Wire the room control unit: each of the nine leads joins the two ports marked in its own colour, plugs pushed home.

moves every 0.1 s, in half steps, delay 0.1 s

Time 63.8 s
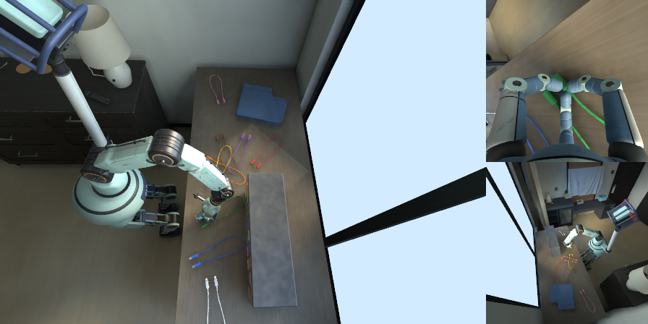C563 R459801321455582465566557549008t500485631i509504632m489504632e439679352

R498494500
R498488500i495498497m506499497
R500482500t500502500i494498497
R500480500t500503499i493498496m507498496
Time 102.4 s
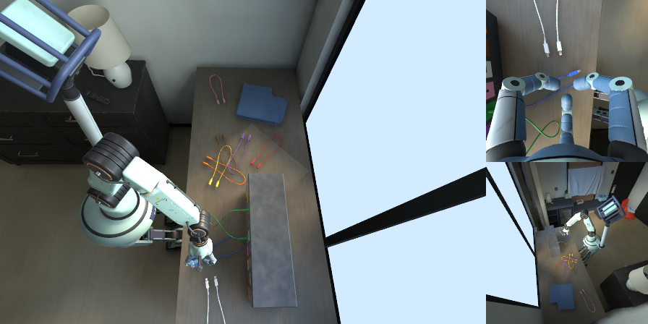C563 R466766269492592462411510544023t500480633i517510633m483510633e419646322

R501558496511516524500
R499562496511516526500
R500562498511516526500
R502560500511514524500
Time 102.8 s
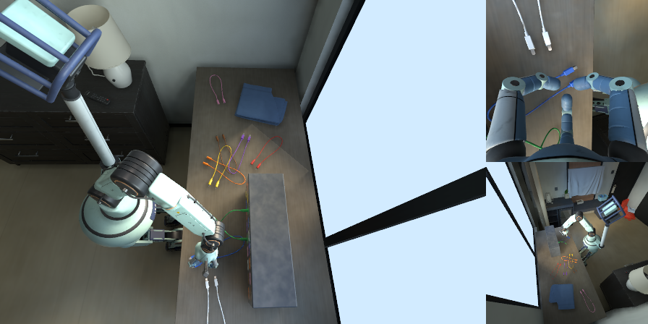C563 R465777269473592471416492553023t500480633i517510633m483510633e430654317

R502558502510512521500
R500554500506510513500
R498550498503506508500
R496538499
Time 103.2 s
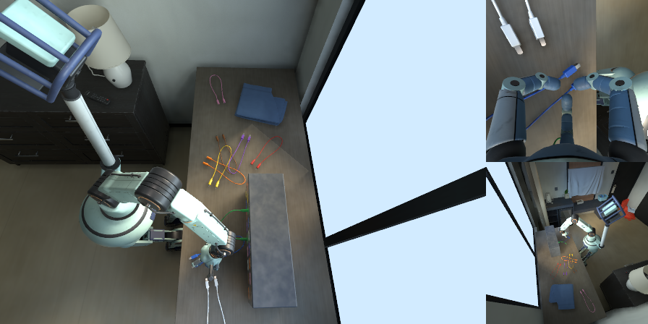C563 R465791269458588479423477559023t500480633i517510633m483510633e444668310

R496526499
R498514498500500500500
hold
hold
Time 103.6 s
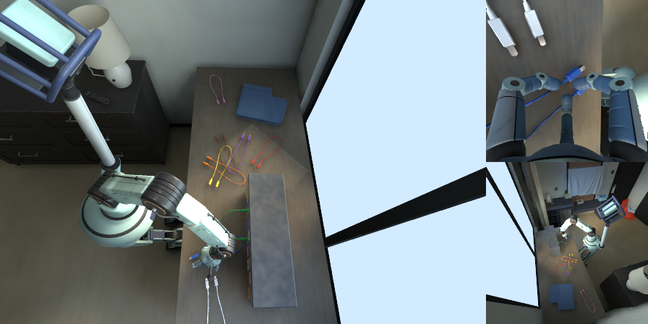C563 R464794269457588480423476559023t500480633i517510633m483510633e446671308

hold
R487518498500502500500
R479534496500504500500
R479534494
R485526495
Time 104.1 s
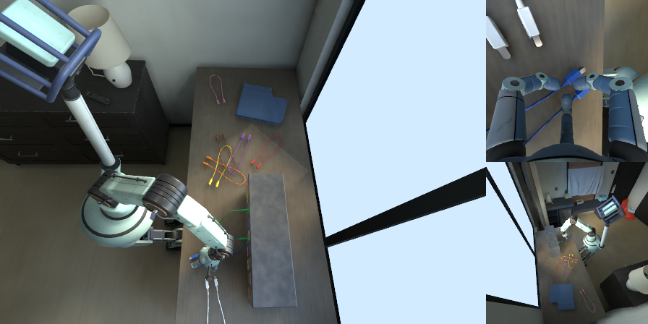C563 R462798268457588480424476560023t500480633i517510633m483510633e447672307

R491516498
R498510500
R498510500
Rt500505500i496498501m504497500
